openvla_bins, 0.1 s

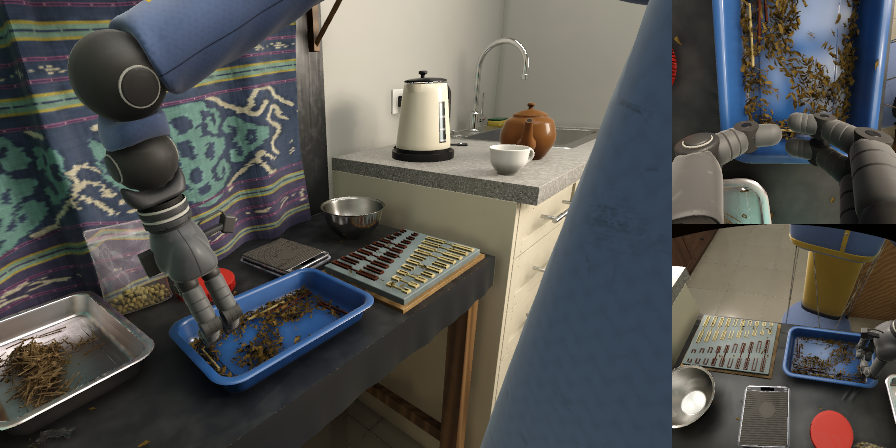R -183 154 576, 17 88 45, 65 24 -72, 4, tips 0 -14 158, 15 13 160, -15 12 161. Base. Camera 385, -4 -94 -34

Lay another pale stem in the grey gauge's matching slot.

128 130 129 127 128 129 7 128 128 128 128 128 128 128 128 128 128 128 128
